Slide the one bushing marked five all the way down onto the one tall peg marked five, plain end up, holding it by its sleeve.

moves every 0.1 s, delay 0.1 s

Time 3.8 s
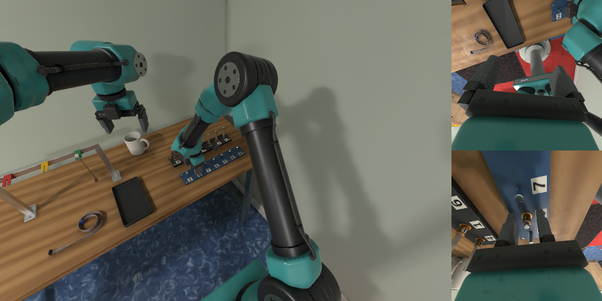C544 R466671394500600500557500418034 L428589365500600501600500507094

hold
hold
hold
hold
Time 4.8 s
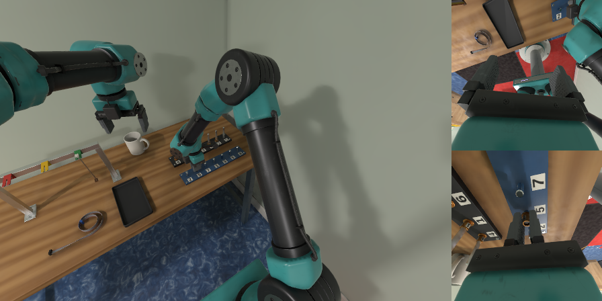C544 R466666393500600500557500418013 L428589365500600501600500507094

R505467509
R509466519
R515473530
R520482538
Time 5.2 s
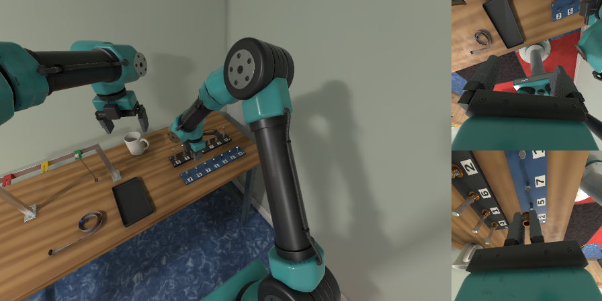C544 R469652399500600500557501418013 L428589365500600501600500507094

R523489544
R523493545
R523496545
R523498545
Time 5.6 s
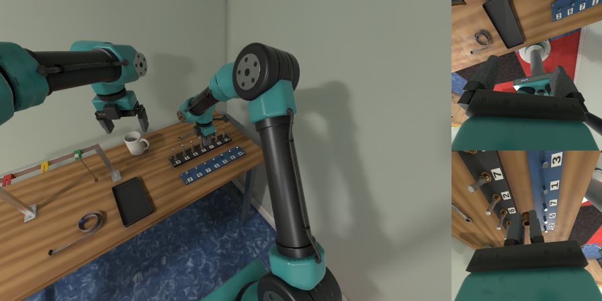C544 R480648420500600500557500418013 L428589365500600501600500507094

R524500546500500500500
R524500546
R522500543
R522500542
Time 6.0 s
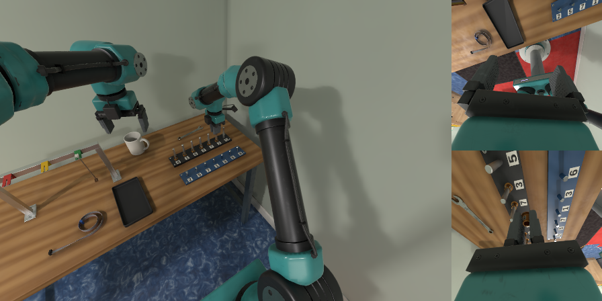C544 R489647438500600500557500418013 L428589365500600501600500507094

R518501536
R514502528
R509503518
R506504510
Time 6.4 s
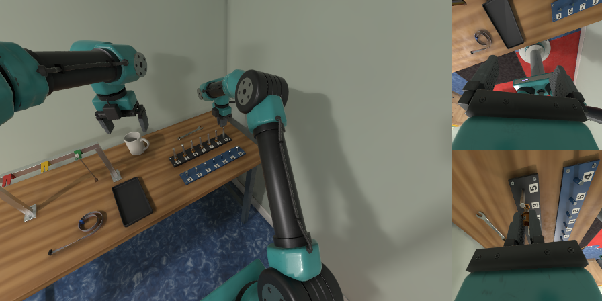C544 R497648452500600500557500418013 L428589365500600501600500507094

R502503505
R500501502
R500500500
hold
R500500500
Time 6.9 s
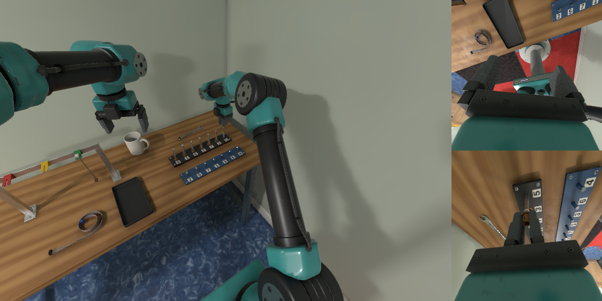C544 R498649453500600500557500418013 L428589365500600501600500507094

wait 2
R500501500
R501503500
R501505500
R501506500
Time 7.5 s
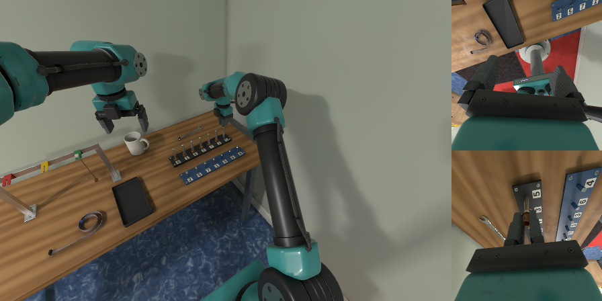C544 R498650453500600500557500418013 L428589365500600501600500507094

R500505500
R500505500
R500505500
R500505500
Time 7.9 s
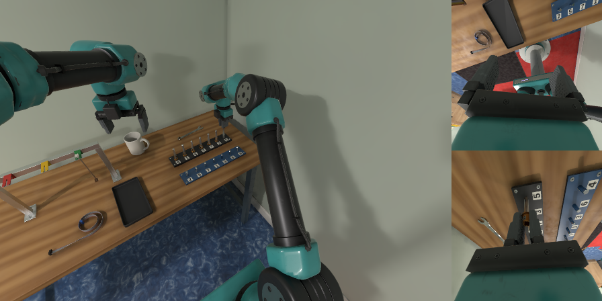C544 R498652453500600500557500418013 L428589365500600501600500507094

R500503500
hold
hold
R500508500
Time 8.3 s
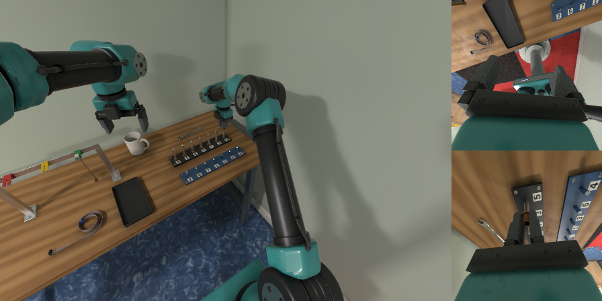C544 R498653453500600500557500418013 L428589365500600501600500507094

R500517500
R500526500
R500529500
R500527500
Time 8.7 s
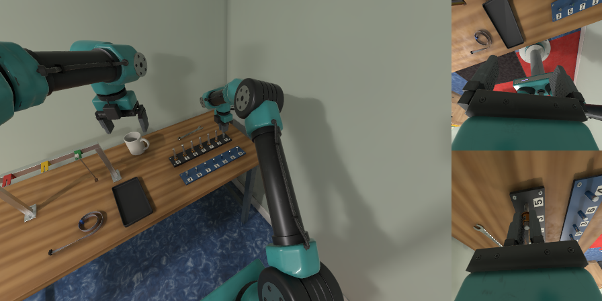C544 R498661454500600500557500418013 L428589365500600501600500507094

R500520500
R500513500
R500509500
R500504500
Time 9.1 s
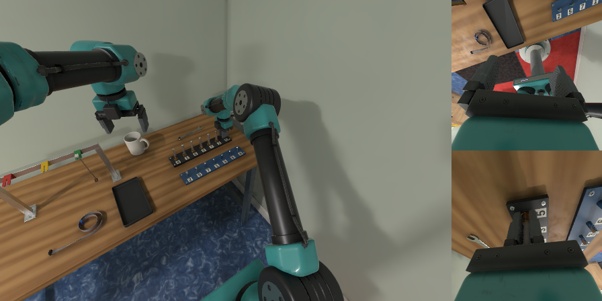C544 R498669454500600500557500418013 L428589365500600501600500507094

hold
hold
R500501500500500500521
R500500500
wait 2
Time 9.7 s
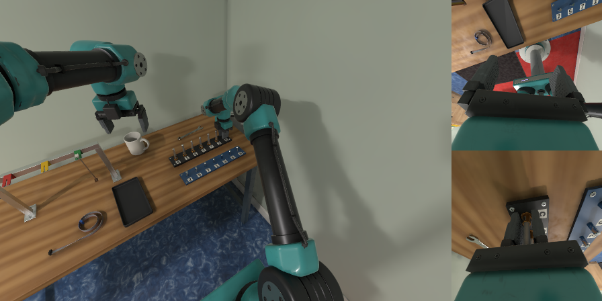C544 R498670453500600500557500418025 L428589365500600501600500507094

hold
hold
hold
R500493500
R500484500
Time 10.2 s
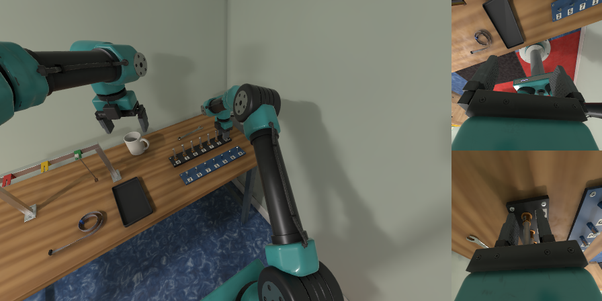C544 R498669453500600500557500418034 L428589365500600501600500507094

R500472500
R500464499
R501457498
R503455496
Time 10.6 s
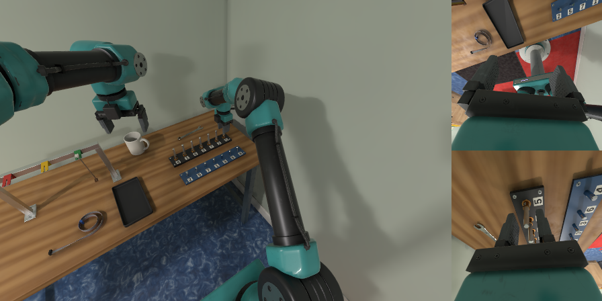C544 R498654453500600500557500418034 L428589365500600501600500507094

R509461488
R513472481
R512482483
R508490488
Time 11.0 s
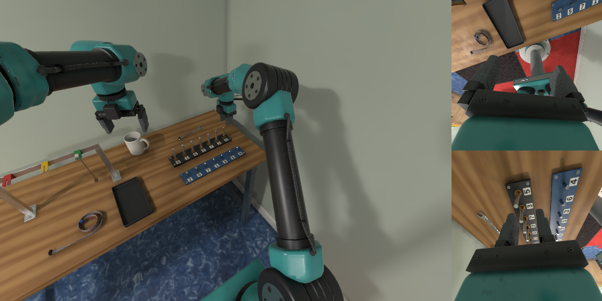C544 R502641448500600501557501418034 L428589365500600501600500507094

R505496493
hold
R500500500
hold
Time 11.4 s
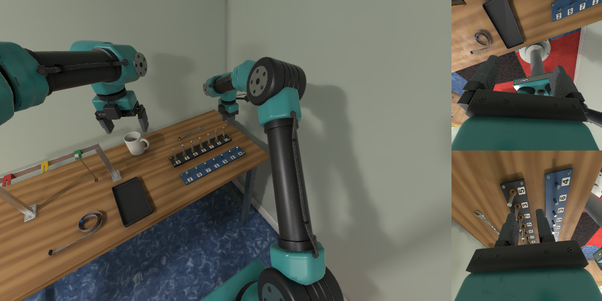C544 R504640445500600500557500418034 L428589365500600501600500507094

hold
hold
hold
hold
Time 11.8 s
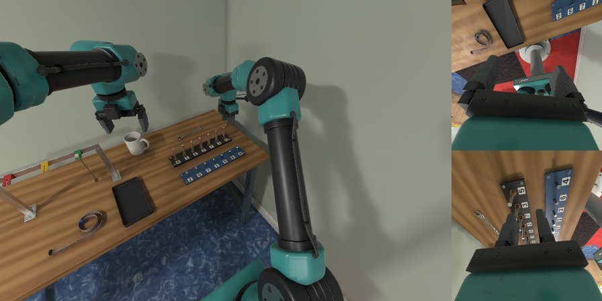C544 R504640445500600500557500418034 L428589365500600501600500507094

hold
hold
hold
hold
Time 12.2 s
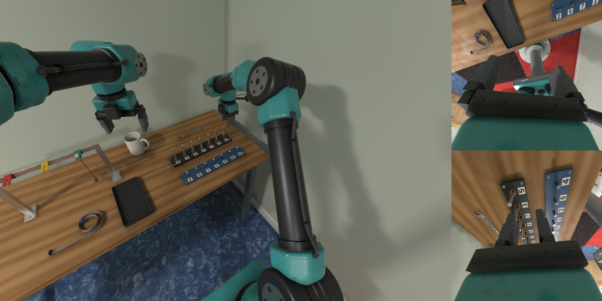C544 R504640445500600500557500418034 L428589365500600501600500507094

done
